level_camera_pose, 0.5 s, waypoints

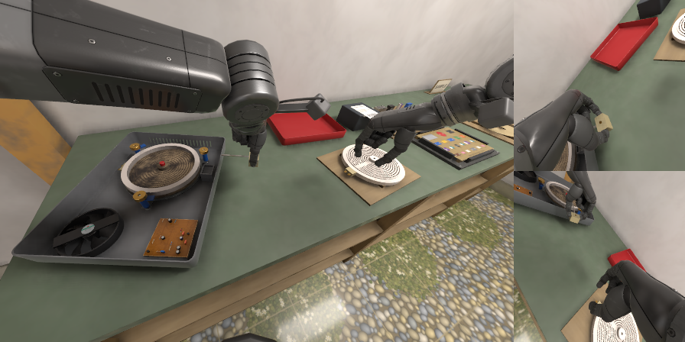R 283 248 313, 0 100 0, -75 0 66, 17, tips 15 24 124, 15 70 126, 6 44 74, -10 41 66, -22 39 60. L 8 271 323, -1 100 -1, -2 -1 -100, 14, tips 15 -27 124, 16 -68 125, 7 -44 64, -10 -41 57, -21 -41 52. Base. Head -12 28. Camera 385, 4 70 71, 100 -6 0
R571562328500600500425500566017t500500500i500500500m500500500r500500500l500500500 L502568331499600499498499400014t500500500i500500500m500500500r500500500l500500500 B500500500 E500500

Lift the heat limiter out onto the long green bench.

R571562328500600500425500566018m500499500r500500499 L520583328500600500498500400000t502485496i502514497m500498498r499497498
